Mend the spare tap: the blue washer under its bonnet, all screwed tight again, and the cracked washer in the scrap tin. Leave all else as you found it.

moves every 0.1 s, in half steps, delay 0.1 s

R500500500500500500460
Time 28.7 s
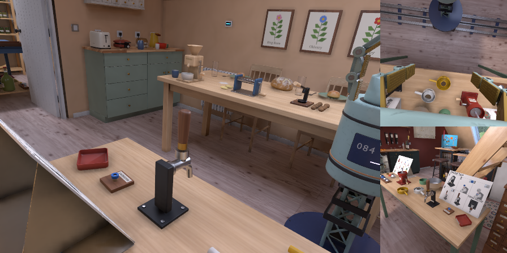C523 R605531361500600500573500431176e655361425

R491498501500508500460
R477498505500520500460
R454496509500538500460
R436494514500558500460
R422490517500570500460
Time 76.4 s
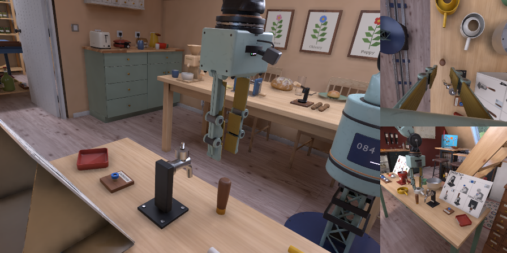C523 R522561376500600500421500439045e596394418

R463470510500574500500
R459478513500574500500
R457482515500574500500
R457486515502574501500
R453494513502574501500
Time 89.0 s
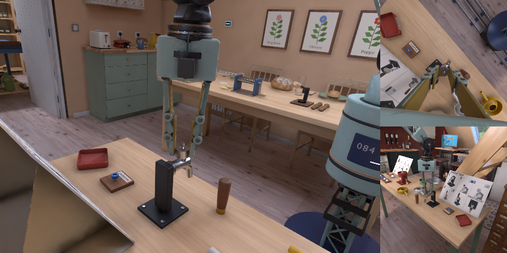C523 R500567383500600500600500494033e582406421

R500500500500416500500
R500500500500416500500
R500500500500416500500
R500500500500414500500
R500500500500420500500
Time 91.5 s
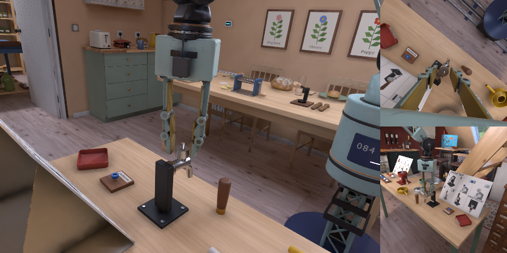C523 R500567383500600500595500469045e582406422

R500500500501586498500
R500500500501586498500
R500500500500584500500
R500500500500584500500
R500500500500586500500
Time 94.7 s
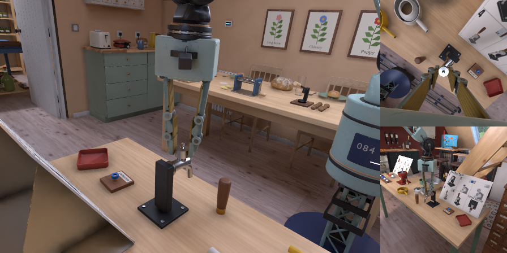C523 R500567383500600500402500521032e581406422

R500500500500452500500
R500500500500426500500
R500500500500416500500
R500500500500416500500
R500500500500416500500
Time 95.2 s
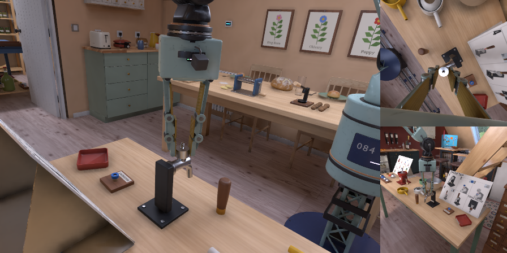C523 R500567383500600500401500484032e581406422

R500500500500414500500
R500500500500414500500
R500500500500414500500
R500500500500416500500
R500500500500416500500
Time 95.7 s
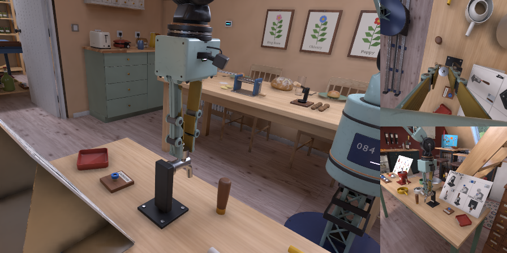C523 R500566383500600500447500415032e581406422

R500500500500416500500
R500500500500414500500
R500500500500414500500
R500500500500416500500
R500500500500416500500
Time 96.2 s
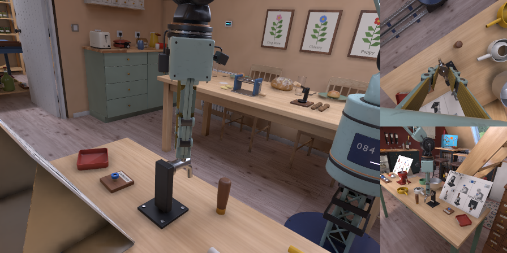C523 R500566383500600500521500402032e582406422

R500500500500416500500
R500500500500414500500
R500500500500414500500
R500500500500416500500
R500500500500416500500
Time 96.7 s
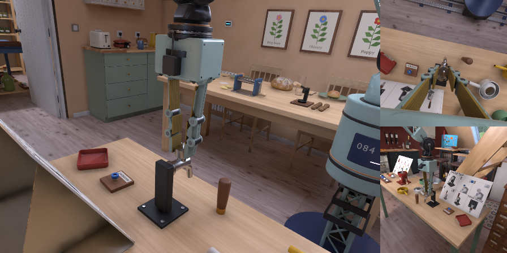C523 R500566383500600500583500444032e582406422

R500500500500416500500
R500500500500416500500
R500500500500414500500
R500500500500414500500
R500500500500416500500
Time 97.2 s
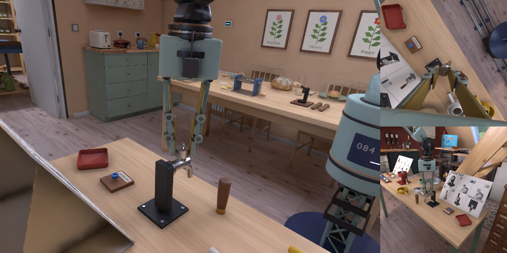C523 R500566383500600500599500517032e582406422

R500500500500416500500
R500500500500414500500
R500500500500414500500
R500500500500416500500
R500500500500416500500
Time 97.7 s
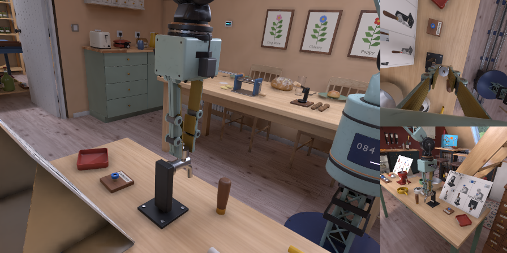C523 R500566383500600500559500581032e582406422

R500500500500426500500
R500500500500456500500
R500500500502484501500
hold
hold
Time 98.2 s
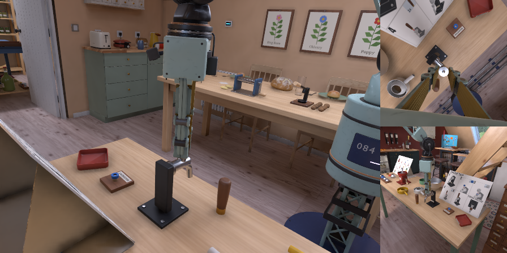C523 R500566383500600500513500599032e582406422

R500500500500500500512
hold
hold
hold
R500500500500510500500
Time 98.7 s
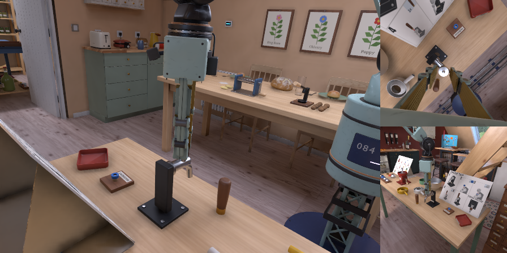C523 R500566383500600500513500599045e582406422

R500500500500542500500
R500500500500572500500
R500500500500584500500
R500500500500586500500
R500500500500586500500
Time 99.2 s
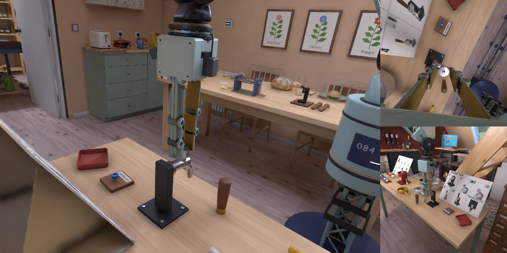C523 R500566383500600500553500585045e582406422

R500500500500586500500
R500500500500586500500
R500500500500584500500
R500500500500584500500
R500500500500586500500
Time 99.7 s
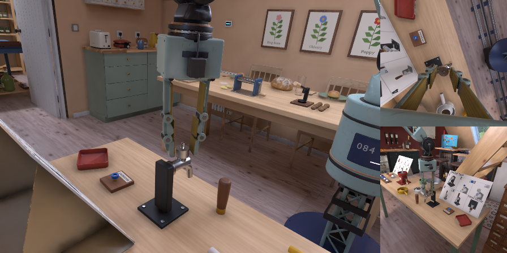C523 R500566383500600500597500524045e582406422

R500500500500586500500
R500500500500586500500
R500500500500586500500
R500500500500586500500
R500500500500584500500
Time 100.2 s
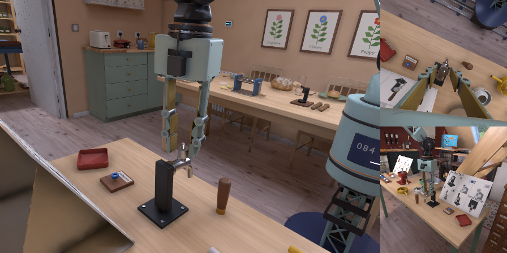C523 R500566383500600500586500449045e582406421

R500500500500584500500
R500500500500586500500
R500500500500586500500
R500500500500586500500
R500500500498586499500
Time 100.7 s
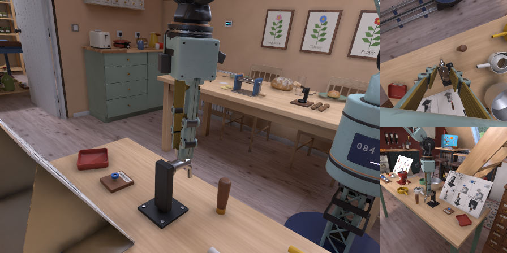C523 R500566383500600500534500406045e582406421

R500500500500586500500
R499500502500584500500
R500500500500584500500
R500500500500586500500
R500500500500586500500
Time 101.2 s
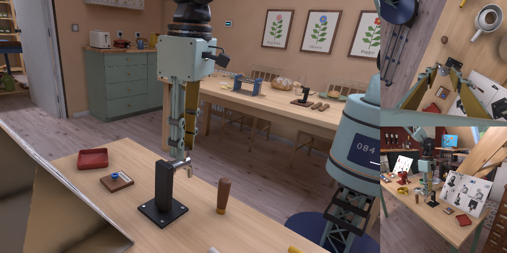C523 R500566383500600500459500409045e582406422

R500500500500586500500
R500500500500586500500
R501500498500584500500
R500500500500562500500
R500500500500530500500
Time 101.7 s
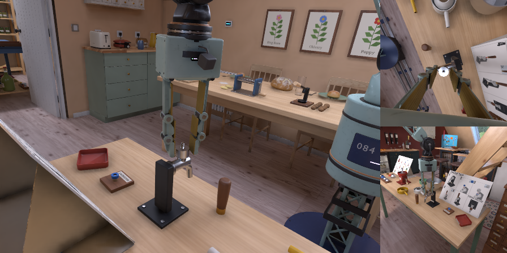C523 R500566383500600500407500464045e582406422

hold
R500500500500500500460
R500500500500500500460
R500500500500500500460
R500500500500500500466
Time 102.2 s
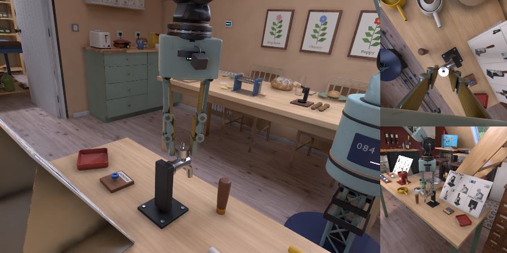C523 R500566383500600500401500485033e582406422

hold
R500500500500478500500
R500500500500444500500
R500500500500422500500
R500500500500416500500
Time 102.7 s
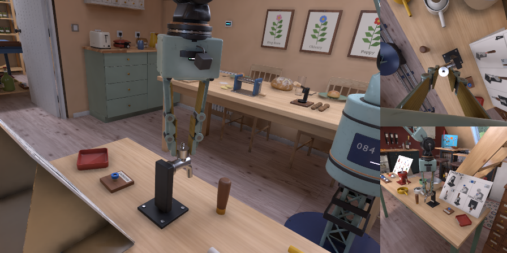C523 R500566383500600500403500475033e582406422

R500500500500416500500
R500500500500414500500
R500500500500414500500
R500500500500416500500
R500500500500416500500
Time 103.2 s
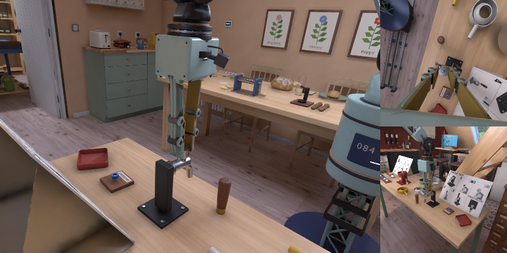C523 R500566383500600500454500411033e582406422

R500500500500416500500
R500500500500414500500
R500500500500414500500
R500500500500416500500
R500500500500416500500
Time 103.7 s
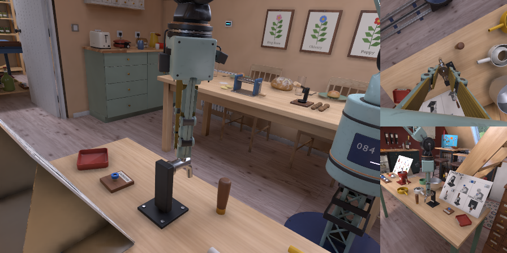C523 R500566383500600500529500404033e582406421

R500500500500414500500
R500500500500414500500
R500500500500416500500
R500500500501416498500
R500500500501416498500
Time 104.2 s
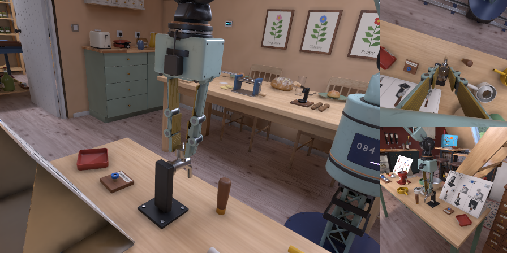C523 R500566383500600500587500451033e582406422

R500500500500414500500
R500500500498414499500
R500500500498416499500
R500500500500416500500
R500500500502414501500
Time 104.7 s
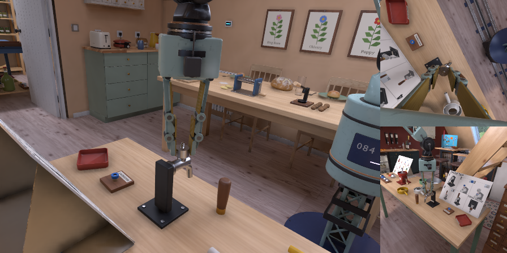C523 R500566383500600499597500525033e582406422

R500500500502414501500
R500500500500416500500
R500500500498416499500
R500500500500416500500
R500500500500416500500
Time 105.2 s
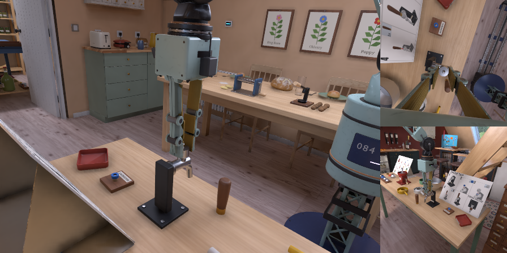C523 R500566383500600500552500585033e582406422

R500500500500414500500
R500500500500414500500
R500498500500430500500
R500494500500464500500
R500492500500490500500
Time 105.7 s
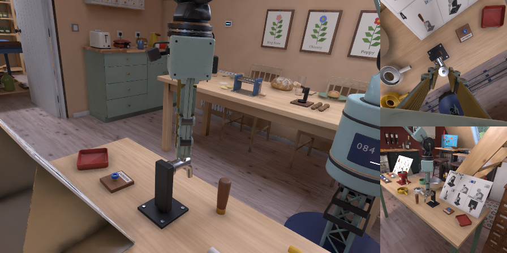C523 R500566383500600500482500598033e582406422

hold
hold
hold
R500486500500502500500
R498474499500504500500
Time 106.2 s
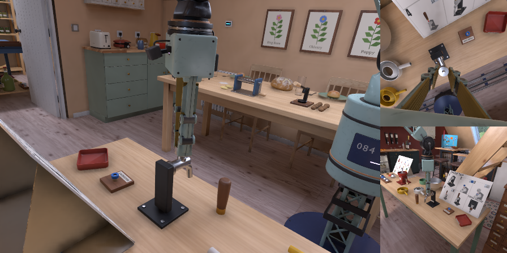C523 R500565383500600500477500597033e582405422

R500460500500508500500
R499458502500510500500
R498454506500512500500
R496458511500512500500
R491470531501512498500
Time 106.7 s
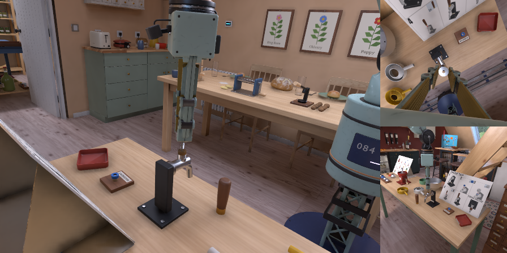C523 R500555383499600500485500599033e586401424

R485492554501512498500
R479530573500512500500
R479564579500514500500
R482598570500514500500
R485614556502512501500
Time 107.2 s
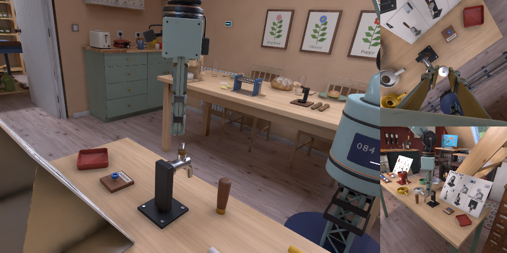C523 R496558397500600500496500600033e582401431

R488628540501512503500
R493628527501512503500
R497614514501512503500
R498592506501510503500
R499560502501508504500
